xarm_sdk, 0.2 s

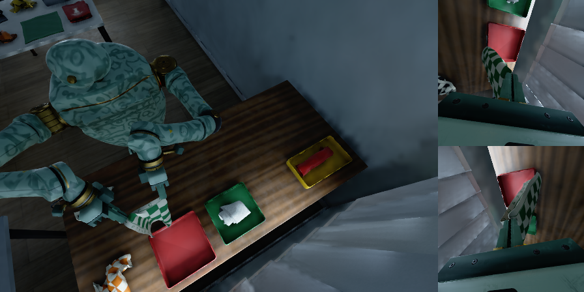R 567 -113 373, 48 22 -85, -87 0 -50, 3. L 564 22 373, 49 -22 -85, 87 1 50, 2. Base. Camera 763 118 1005, -37 21 -91, 50 87 0
right.set_servo_cartesian([566.6, -113.2, 373.5, -149.7, 10.9, -83.9])
right.set_gripper_position(26)
left.set_servo_cartesian([563.9, 21.7, 372.8, 149.5, 11.0, 83.9])
left.set_gripper_position(15)
base.move(0.0, 0.0, 0.0)

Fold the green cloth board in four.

right.set_servo_cartesian([562.2, -114.0, 371.7, -150.1, 10.7, -84.1])
right.set_gripper_position(28)
left.set_servo_cartesian([559.9, 23.7, 370.9, 150.1, 10.8, 84.1])
left.set_gripper_position(27)
base.move(0.1, -0.1, 0.0)
